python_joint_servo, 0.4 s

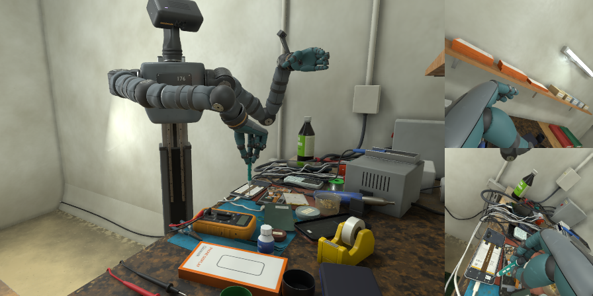R joints 81 -18 -79 31 118 -81 -80, 395 195 128, -8 10 -99, -57 81 13, 1, tips 15 39 124, 24 56 126, 5 53 125, -10 43 56, -22 42 51. L joints -27 48 87 132 88 -64 70, 322 388 411, 79 -56 -24, -61 -76 -23, 96, tips 15 12 123, 21 -106 124, 4 -106 125, -13 -107 122, -28 -104 102. Torso joints 688. Camera 1174 -46 342, -96 20 -22, 20 98 -1
right.servo_j([1.410, -0.317, -1.387, 0.545, 2.061, -1.409, -1.403])
right.gripper.move(0.001)
right.move_thumb(0.015, 0.039, 0.124)
right.move_index(0.024, 0.056, 0.126)
right.move_middle(0.005, 0.053, 0.125)
right.move_ring(-0.010, 0.043, 0.056)
right.move_little(-0.022, 0.042, 0.051)
left.servo_j([-0.479, 0.834, 1.512, 2.298, 1.531, -1.113, 1.225])
left.gripper.move(0.096)
left.move_thumb(0.015, 0.012, 0.123)
left.move_index(0.021, -0.106, 0.124)
left.move_middle(0.004, -0.106, 0.125)
left.move_ring(-0.013, -0.107, 0.122)
left.move_little(-0.028, -0.104, 0.102)
torso.move(0.688)

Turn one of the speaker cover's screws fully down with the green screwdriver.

right.servo_j([1.397, -0.316, -1.389, 0.543, 2.055, -1.402, -1.411])
right.gripper.move(0.000)
right.move_thumb(0.016, 0.048, 0.121)
right.move_index(0.022, 0.048, 0.123)
right.move_middle(0.005, 0.049, 0.123)
